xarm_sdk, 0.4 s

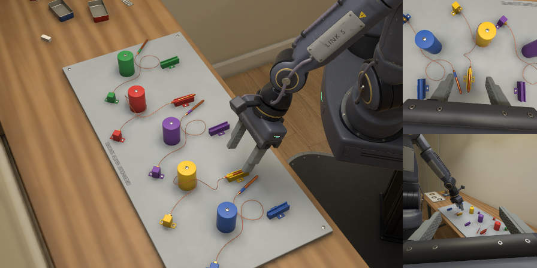R 369 -131 324, 8 99 -7, 98 -6 19, 110. L 345 363 75, 32 23 -92, 58 -81 0, 60. Camera 292 1122 993, 12 -65 -75, -98 -19 1
right.set_servo_cartesian([368.8, -130.8, 323.6, 110.4, -78.5, 155.6])
right.set_gripper_position(850)
left.set_servo_cartesian([345.4, 363.3, 75.3, 180.0, -23.4, 35.7])
left.set_gripper_position(462)

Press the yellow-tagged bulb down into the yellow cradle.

right.set_servo_cartesian([368.6, -130.7, 323.8, 110.3, -78.4, 155.6])
left.set_servo_cartesian([326.3, 349.7, 98.6, 179.9, -23.8, 35.7])
